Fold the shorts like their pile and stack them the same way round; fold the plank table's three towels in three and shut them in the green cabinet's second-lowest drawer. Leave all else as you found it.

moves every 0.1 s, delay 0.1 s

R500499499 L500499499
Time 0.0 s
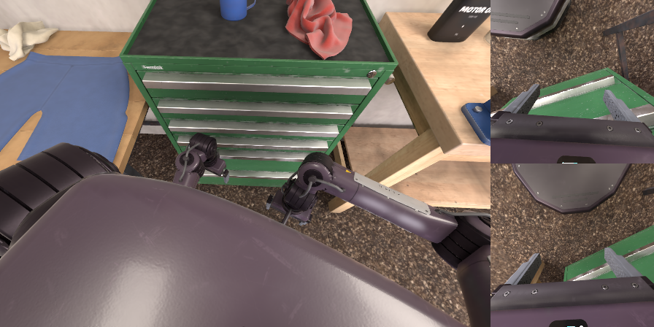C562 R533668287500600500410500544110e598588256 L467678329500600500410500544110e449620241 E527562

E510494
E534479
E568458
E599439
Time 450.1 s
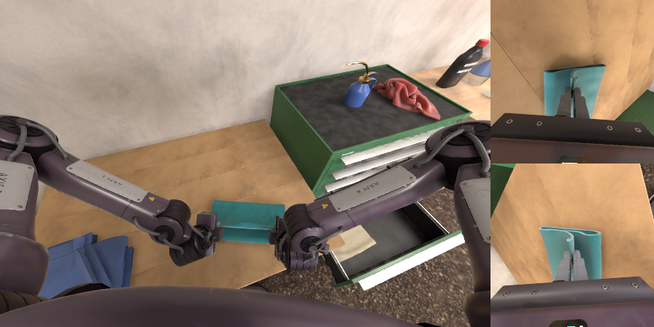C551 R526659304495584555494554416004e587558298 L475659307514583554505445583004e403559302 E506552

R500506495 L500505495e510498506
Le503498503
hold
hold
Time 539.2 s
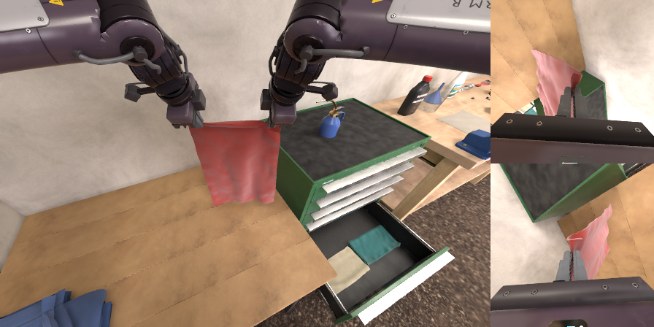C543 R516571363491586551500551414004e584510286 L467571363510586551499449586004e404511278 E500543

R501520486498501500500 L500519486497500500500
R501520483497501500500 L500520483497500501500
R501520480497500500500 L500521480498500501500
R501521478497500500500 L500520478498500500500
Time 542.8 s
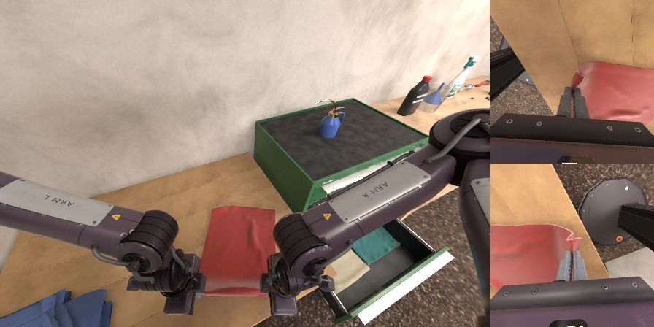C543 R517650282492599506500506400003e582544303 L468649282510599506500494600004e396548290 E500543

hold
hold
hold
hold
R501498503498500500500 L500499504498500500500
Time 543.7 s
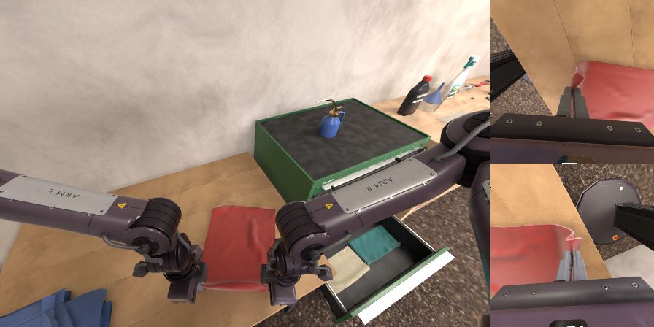C543 R517649286492600499499499400003e585543302 L468649287510600497501502600004e396547290 E500543

R502499519490501500500 L501499523491502500500
R502502520490501500500e500499500 L501502521490501500500
R501505519490500500500 L501505519490500501500
R501508519490500500500 L500507519490500501500
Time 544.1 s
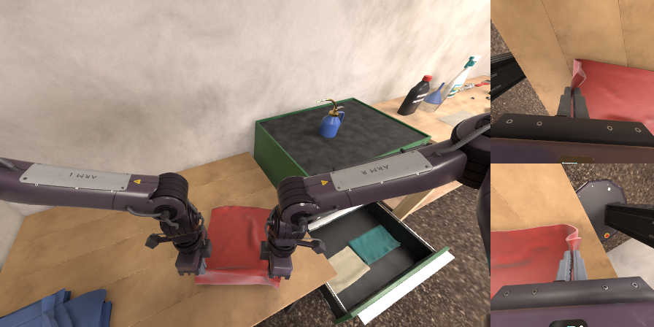C543 R518649296491598484498483401003e587543300 L469649297510598483502517598004e398547291 E500543

R501510519490500500500 L501510518490500500500
R501511518490500500500 L501512518490500500500e520505514
R501512517490500500500 L500513517490500501500
R501514517490500500500 L500513518490500501500
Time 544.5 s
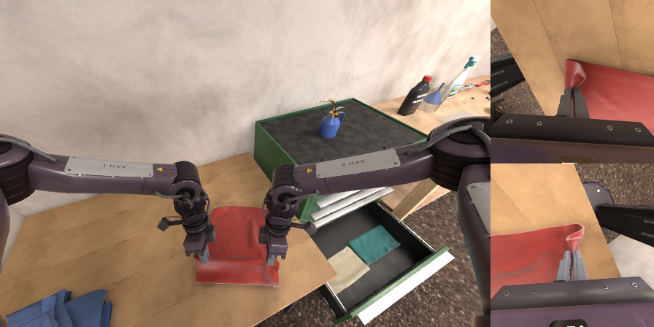C543 R518655304491594468498468405003e583547302 L469655305509594467503532595004e405550296 E500543

R501515518490500500500 L500515517490500501500
R501517518491500500500 L501516517491500500500
R501519517491500500500 L500518516491500500500
R501519515491500500500 L500519515491500501500
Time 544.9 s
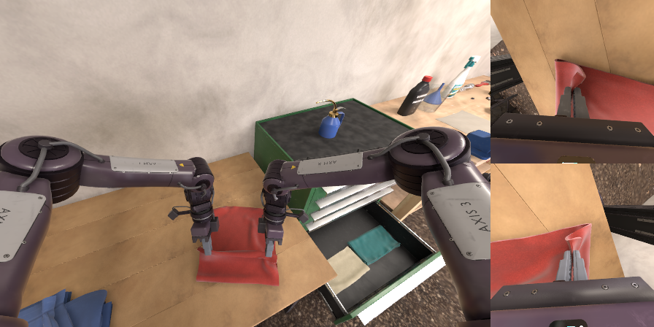C543 R518662312491588454498454411003e573553306 L469662313509588453502547588004e417555302 E500543

R502517513492500500500 L500518514493500501500
R501514510495500500500e474521501 L500514510495500501500
R501511507496500500500e477520499 L500510507496500500500
R501506502 L500505503
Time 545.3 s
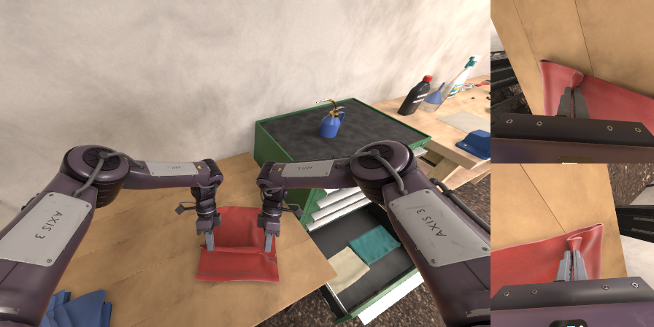C543 R518669318491583445498444417003e561561307 L469669319509583444502556583004e431562305 E500543

hold
hold
hold
R501499499
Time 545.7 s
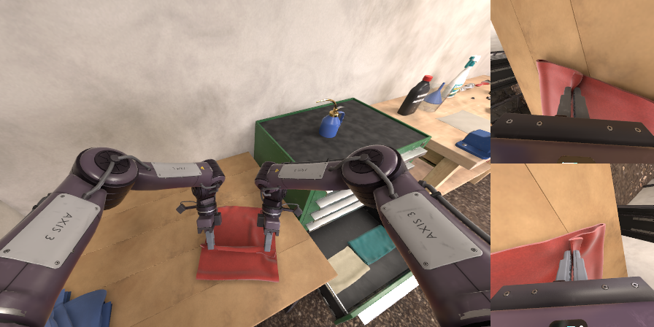C543 R518670319491582444498443418003e558564307 L469670320509582444502556583004e435564306 E500543

R501499499500500500519 L500500498499500500518
hold
hold
hold
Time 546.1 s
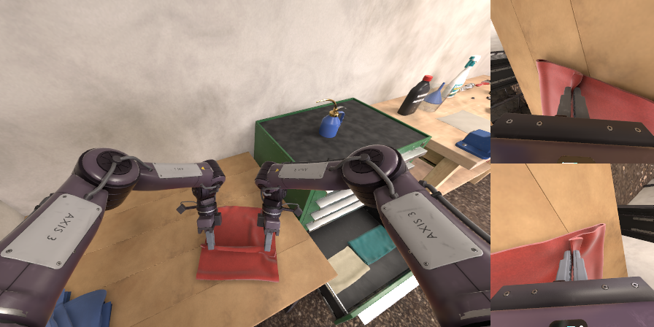C543 R518670319491582444498443418007e558564307 L469670320509582443502557582009e435565306 E500543

hold
hold
hold
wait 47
R500499499501500500500 L500499498501500500500
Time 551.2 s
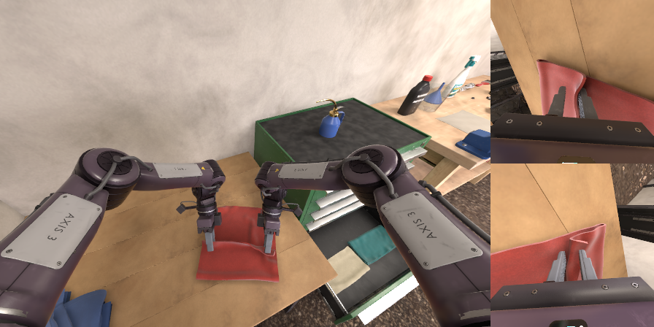C543 R518670319491582444498443418022e558564307 L469670320509582443502557582022e435565306 E500543

R500499499503500500500 L500499499503500500500
R501499500505500500500 L499499500505500500500
R501499501507500499500 L500499501507500500500
R501499503508500499500 L500499502509500500500
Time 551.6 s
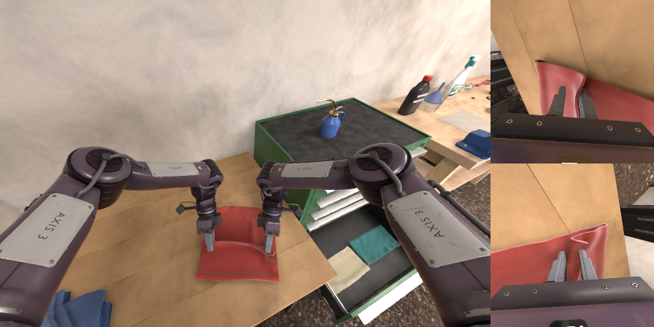C543 R518670319491585448498448415022e561563307 L469670320509585447502553585022e432564305 E500543

R500499504509500500500 L500499503510500500500
R500499505511500500500 L500499505510500500500
R500499505511500500500 L500499505511500500500
R501500505511500500500 L501500505511500499500
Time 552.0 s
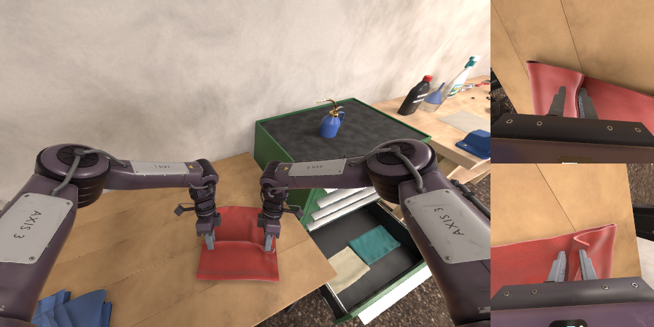C543 R518670322492592462498461408022e568560307 L469670323509592461502539592022e424561304 E500543

R501501506511500500500 L500500506511500499500e489493497
R500500507511500500500 L500500507511500500500
R500500508511500500500 L500501508511500500500
R501501509511500500500 L501501509511500499500
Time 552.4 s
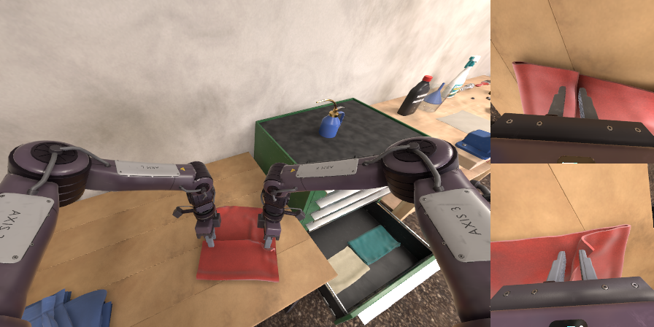C543 R518670325492597477498477403022e573558306 L469671326509597477502523597022e418558302 E500543

R501501510511500499500 L501500510511500499500
R501499513511500499500 L500498514511500500500
R501497519511500500500 L500497519511500500500
R501494522509500500500 L501495522508500500500
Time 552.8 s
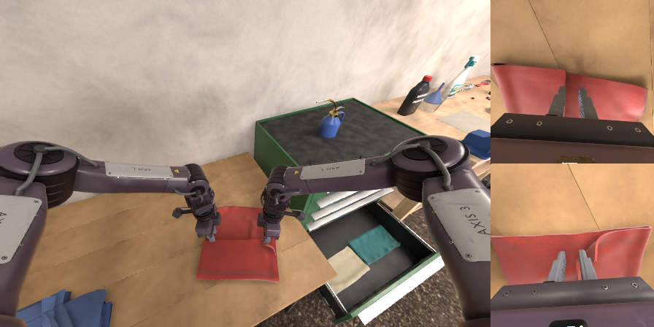C543 R519671331492600494498494400022e576557305 L469671332510599493503506600022e414557301 E500543

R501492524 L501493523504500500500
R501490525e489496503 L501490525
R501487525e488494504 L501487526
R501485524e489494504 L501485524
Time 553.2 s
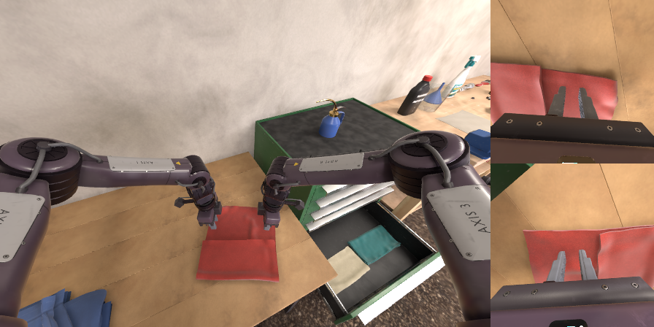C543 R519667342492600500498499400022e574555305 L469667343510600499503501600022e416556302 E500543

R501485522e489496503 L501485521
R501487518501500500500e489496502 L501487518
R500488515e490496502 L501488515
R500492509e492501501 L500492509
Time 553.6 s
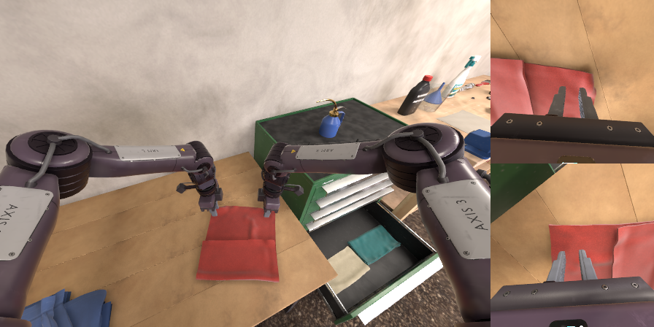C543 R519661352492600500498500400022e570552306 L470661353510600499503501600022e421554303 E500543

R500496503e495502501 L500496503
hold
hold
hold
hold
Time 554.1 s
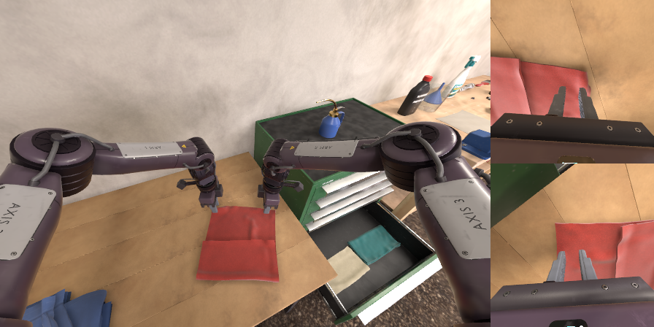C543 R519660354492600500498500400022e569551306 L470660354510600499503501600022e422553304 E500543

hold
R501500500 L501500500
hold
R501499499
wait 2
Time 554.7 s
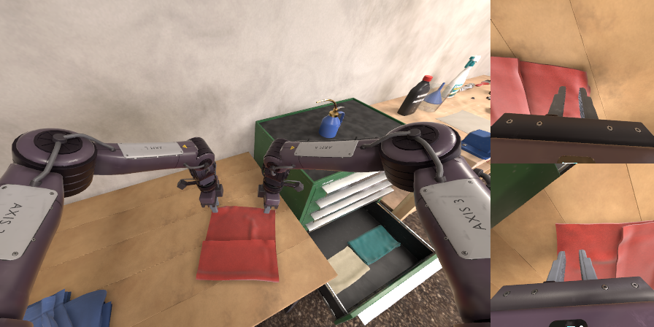C543 R519660354492600500498500400022e569551306 L470661355510600499503501600022e423553304 E500543

R504503503500500500513 L502502504501500500513
R508508508 L505506510
R509512510 L506511511
R508514508 L505514510500499500500
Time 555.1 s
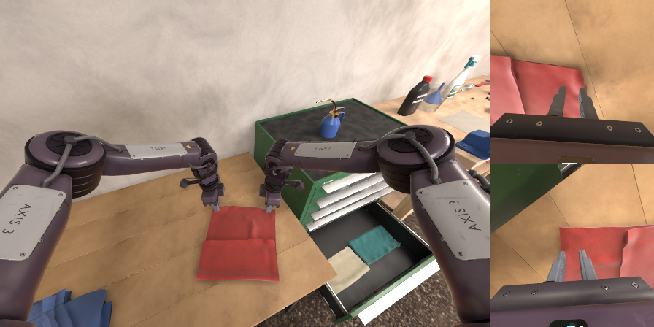C543 R521662357492600500498500400022e569553307 L471662358510600500503500600022e425555305 E500543

R505516504e494519500 L503515505
R502516501e494521500 L501515500501500500500
R501515499 L500514499
R500513499 L500513499
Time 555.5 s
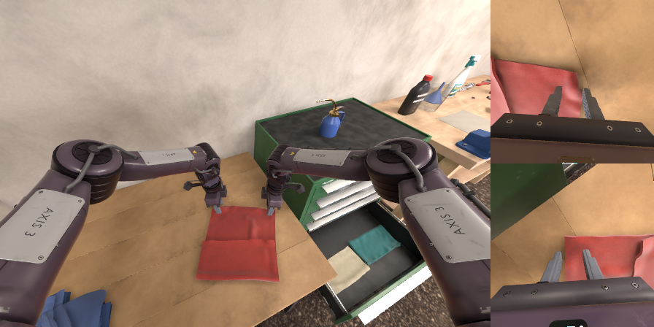C543 R523670359492600500498500400035e567559306 L472669360510600500502500600035e430560305 E500543

R501508498 L500507499
L500502498
R500499498
hold
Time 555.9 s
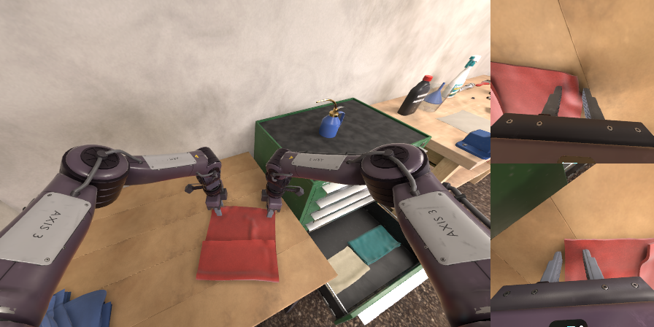C543 R523673359492600500498500400035e566562306 L472673360510600500502500600035e432563305 E500543

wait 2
R500500499
R500501499 L500501499
R500501498
R500501498 L500502498
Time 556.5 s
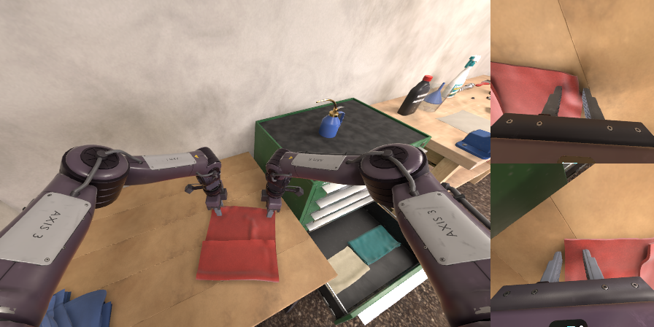C543 R523673359492600500498500400035e566562306 L473673360510600500502500600035e432563305 E500543

hold
R500500499 L500501498
R500500499 L500501499
R500501499
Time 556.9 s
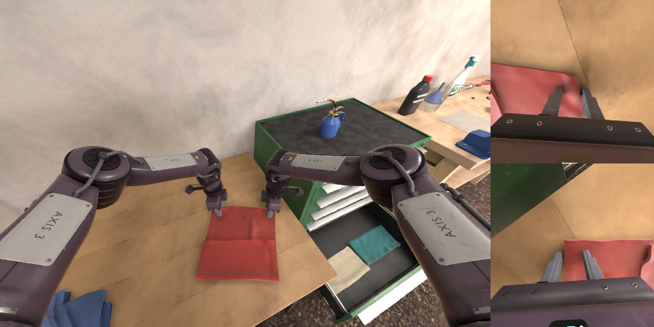C543 R523674359492600500498500400035e566563306 L473674360510600500502500600035e432563305 E500543

R500501499 L500501498
R500501499 L500502498
hold
R500501499 L500502498
hold
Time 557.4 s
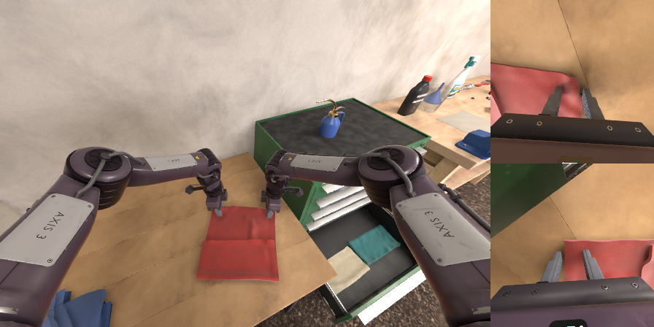C543 R523674359492600500498500400035e565563307 L473674361510600500502500600035e432564306 E500543

hold
R500501499500500500497 L500502498500500500497
hold
hold
hold
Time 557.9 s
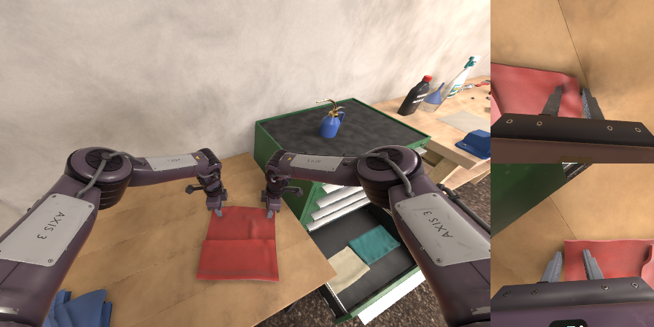C543 R523674359492600500498499400035e565563307 L473674361510600500502500600035e433564306 E500543

hold
R500501499501501500497 L500503499501500500497
hold
R500502499500500500497 L500502499500500499497
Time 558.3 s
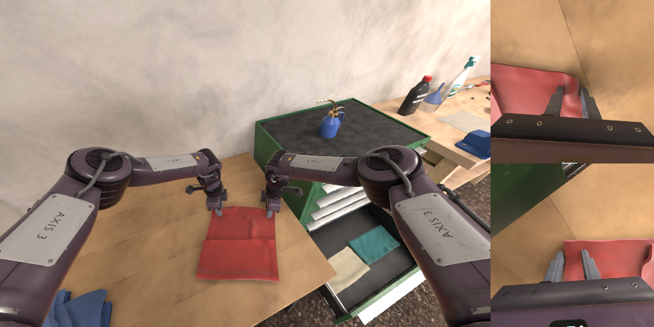C543 R523674359492600500497500400030e565563307 L473674361510600500502500600030e433564306 E500543

hold
R500502499500500500497 L500502500501500500497
L500503499
R501502500501500500497 L500503499501500500497
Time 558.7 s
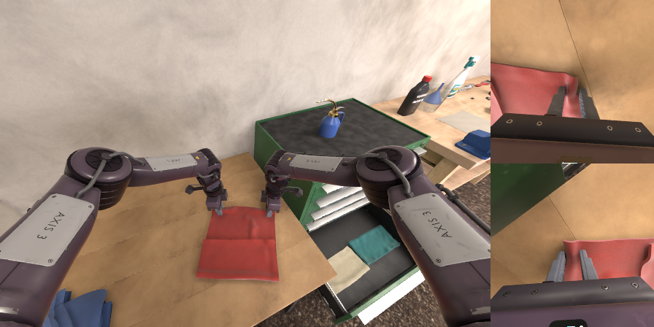C543 R523674359492600499497499400024e564564307 L473674361510599500502500600024e433564306 E500543

hold
R500502500500500500497 L500503500500500500497
hold
R501502499501500500497 L500503499501500500497
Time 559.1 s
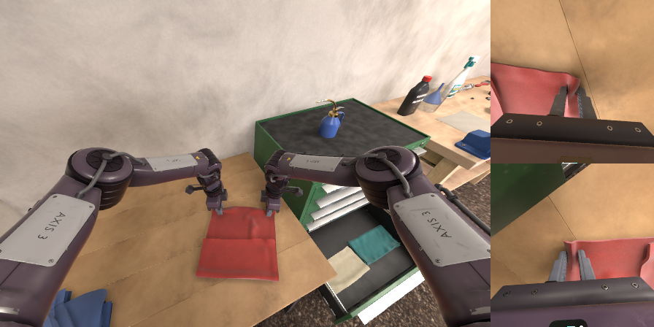C543 R523674359492600499498499400019e564564307 L473674361510599499502500600019e433564306 E500543

R501503499
R501503499500500500497 L500503500501500500497
R501502499500500500500
R501502500501500500497 L500503499500500500497
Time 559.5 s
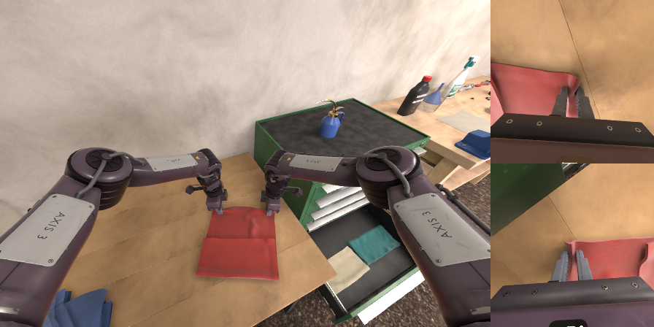C543 R523674359492600499498499400014e564564307 L473674361510599500502500600015e433564306 E500543

hold
R501502500500500500497 L500503499501500500497
hold
R501502499501500500497
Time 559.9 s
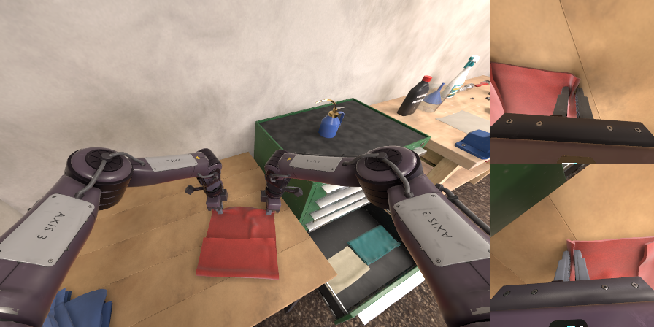C543 R523674359492600499498499400007e564564307 L473674361510600500502500600012e433564306 E500543

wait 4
R501503499500500500507
hold
R501502499
R501502499500500500507
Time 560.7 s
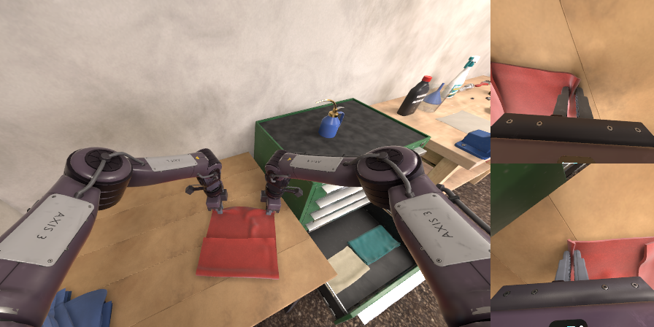C543 R523674359492600500498500400005e565564307 L473674361510600500502500600012e433564306 E500543

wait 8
R501502499500500500490 L500503499500500500494
L500503499500500500494
L500503499500500500494
hold
hold
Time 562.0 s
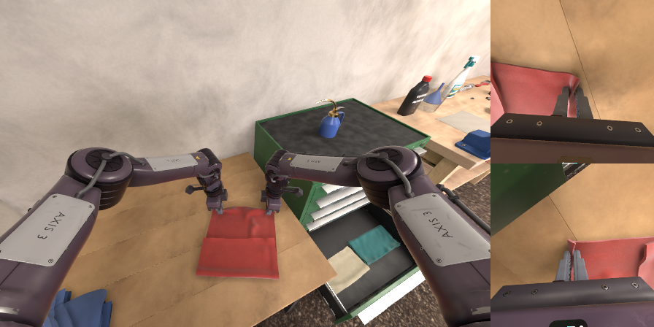C543 R523674359492600500498500400004e565564307 L473674361510600500502500600012e433564306 E500543

R501501499 L500503499
R501497499 L500499499
R502492499 L499493498
R502486498501501500500 L499487497501501500500
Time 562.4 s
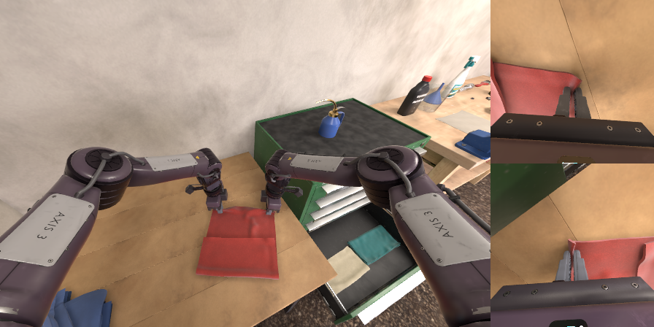C543 R523674359492600500498500400004e565563307 L473673361510599500502500600007e433564306 E500543

R501481496502501500500 L499482494502501500500
R500478490503500500500 L499478490503500500500
R498475486504500500500 L499476485504500500500
R498476481505500500500 L498476481505500500490
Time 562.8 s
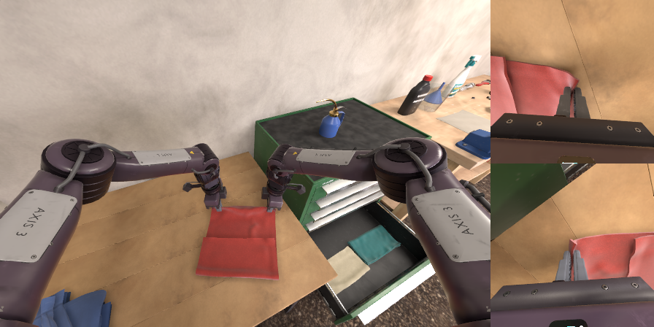C543 R523666357492600503497502400004e571558306 L472666358510599502502497600006e426558304 E500543

R498478478505500500500 L498478478505500499500
R499481476506500499500 L498481477506500499500
R498484476507500499500e515487494 L498484477507500500500e480488491
R498486475507500500500 L498485475507500500500e482490491
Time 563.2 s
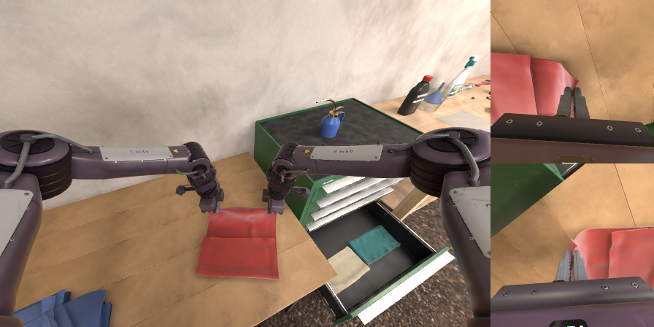C543 R522657348492599511497511401004e581551303 L472657350511599511502489599005e414551300 E500543

R498486474508500500500 L498486474508500500500e480492489
R498488473508500500500 L498489473508500500500e483494490
R497491472508500500500 L498492471508500500500e484497490
R497495473508500499500 L497495472508500500500e485498490
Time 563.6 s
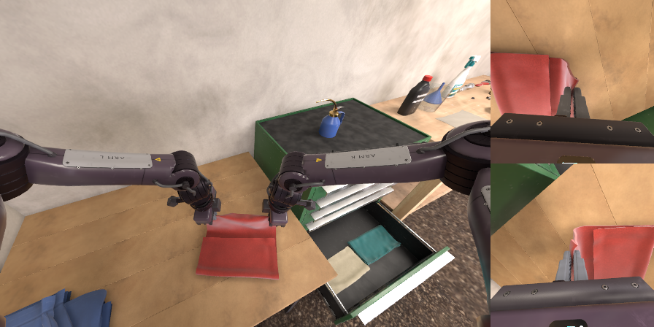C543 R521651337493597523497523403004e588546300 L471651339511597522502477597005e405547296 E500543

R498500473508500499500 L497499473508500500500
R498504473508500500500 L498504474509500499500
R499509473508500500500 L499509473509500499500
R499512473509500499500 L499512473508500500500
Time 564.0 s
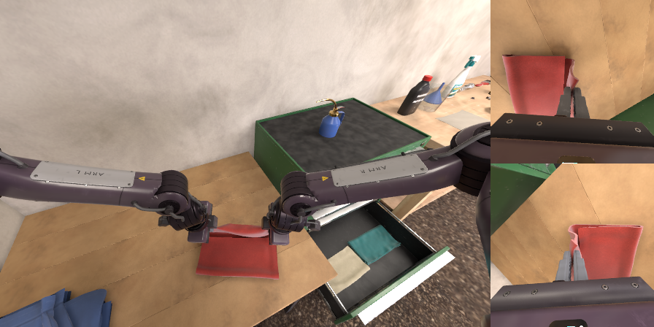C543 R520650326493594535497534406004e590547300 L470650327511593534502465594005e398547292 E500543

R498514474509500499500e486513507 L498514474508500500500
R498516475508500500500e485514507 L498515476508500500500e488528492
R498516477507500500500 L499516477508500500500e484537486
R498517479507500499500 L499517479507500499500e487530484
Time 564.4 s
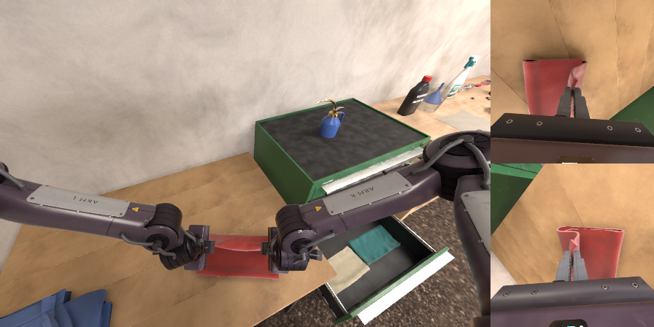C543 R520657315493589546497546411004e585553302 L469657316511588545502454589005e395556289 E500543

R498517481506500499500 L499517482506500499500e489522486
R499516484505500500500 L499517485505500500500e492517490
R500515487504500500500 L500515487504501500500e498511495
R500513490503500500500 L500512490504500500500e502506501
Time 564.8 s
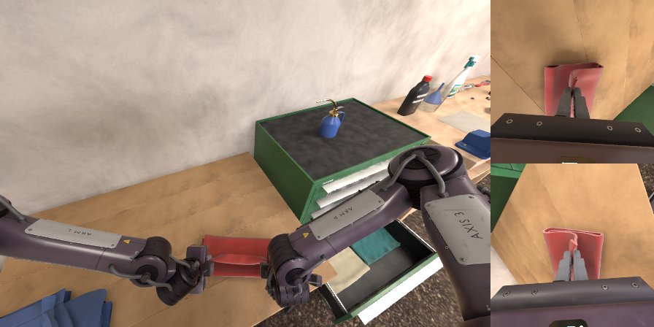C543 R519664307494584554498554416004e578562305 L469665308511584553502447585005e390567284 E500543

R500510493503500500500 L500509493503500500500e505504504
R500504496 L500504496e503501503
Le501500501
hold
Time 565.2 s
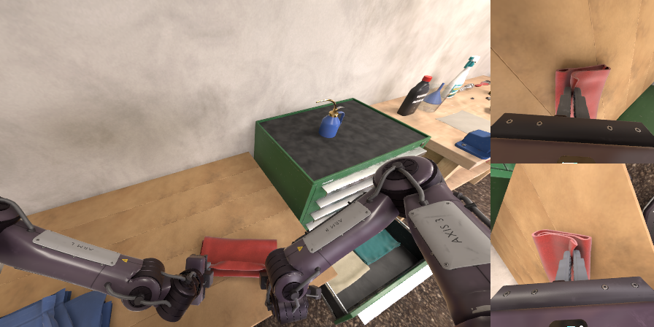C543 R519668304494582557498557418004e574568305 L468669305511582556502444583005e391569284 E500543

L501499499501500500500
hold
hold
R500500499500500500518 L500500499500500500517
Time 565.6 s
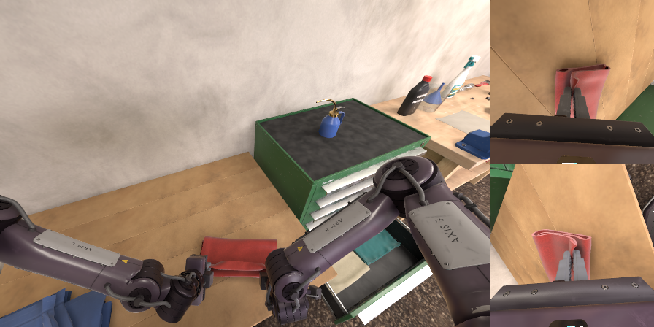C543 R519668304494582557498557418004e575568305 L469669305511582556502443582005e392569285 E500543

hold
hold
hold
hold
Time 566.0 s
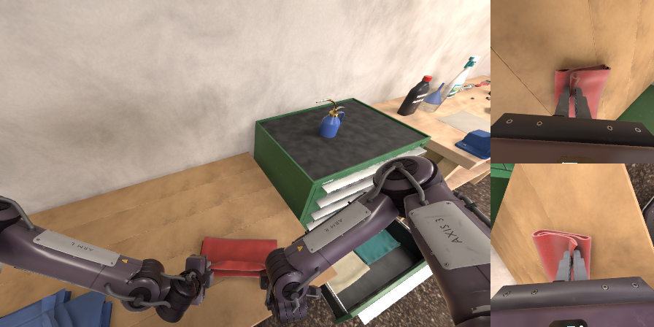C543 R519669304494582556498556417004e575568305 L468669305511582556502444583015e391569284 E500543

hold
hold
hold
hold
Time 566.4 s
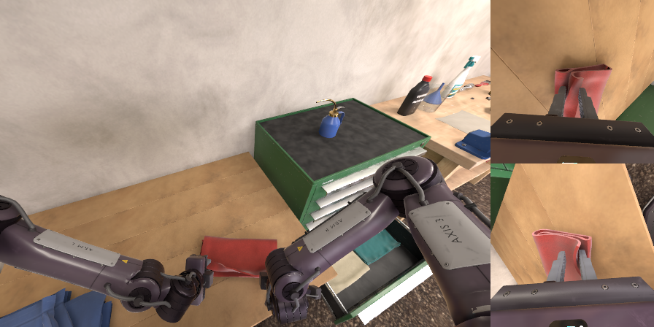C543 R519668304494582557498556418022e574568305 L468669305511582556502444583022e392569285 E500543

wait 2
R500499498498500500500 L502499498498500500500e493506492
R500499497495500501500e507492499 L502499497495500500500e487511483
R500498496493499501500e515493497 L500498496493500500500e487513480
R501498494491499500500e520497494 L500498495491500500500e490513485
